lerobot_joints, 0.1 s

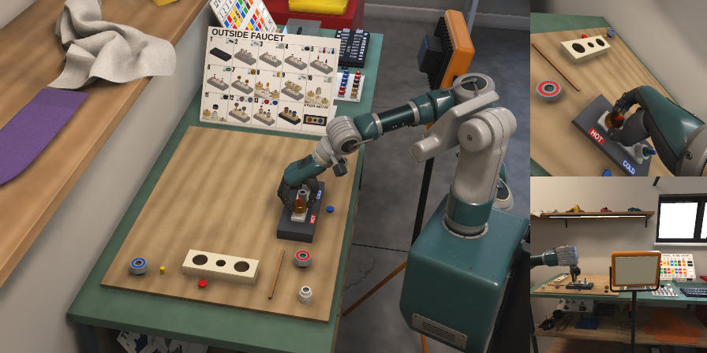R joints 115 69 -122 119 -99 44 -161, 495 -199 85, -1 -2 -100, 83 55 -2, 31, tips 15 21 125, 24 68 126, 6 67 126, -10 41 66, -21 39 60. Torso joints 679. Base. Camera -121 940 1152, 42 -67 -60, -85 -53 0
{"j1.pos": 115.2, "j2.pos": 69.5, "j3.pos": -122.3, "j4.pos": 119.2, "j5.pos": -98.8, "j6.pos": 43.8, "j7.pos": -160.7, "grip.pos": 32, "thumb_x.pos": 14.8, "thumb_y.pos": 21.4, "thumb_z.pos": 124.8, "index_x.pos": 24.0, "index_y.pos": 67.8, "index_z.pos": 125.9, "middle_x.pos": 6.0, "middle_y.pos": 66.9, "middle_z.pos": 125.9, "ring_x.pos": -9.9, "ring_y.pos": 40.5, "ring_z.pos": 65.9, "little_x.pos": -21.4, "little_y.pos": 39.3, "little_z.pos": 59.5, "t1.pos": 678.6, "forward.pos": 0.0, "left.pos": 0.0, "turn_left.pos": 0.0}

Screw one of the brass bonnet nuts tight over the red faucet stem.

{"j1.pos": 115.1, "j2.pos": 69.6, "j3.pos": -122.3, "j4.pos": 119.2, "j5.pos": -98.8, "j6.pos": 43.9, "j7.pos": -160.6, "grip.pos": 15, "thumb_x.pos": 16.3, "thumb_y.pos": 35.5, "thumb_z.pos": 121.8, "index_x.pos": 23.0, "index_y.pos": 59.3, "index_z.pos": 124.0, "middle_x.pos": 6.0, "middle_y.pos": 63.6, "middle_z.pos": 123.4, "ring_x.pos": -9.9, "ring_y.pos": 40.5, "ring_z.pos": 63.9, "little_x.pos": -21.4, "little_y.pos": 39.3, "little_z.pos": 57.5, "t1.pos": 678.6, "forward.pos": 0.0, "left.pos": 0.0, "turn_left.pos": 0.0}
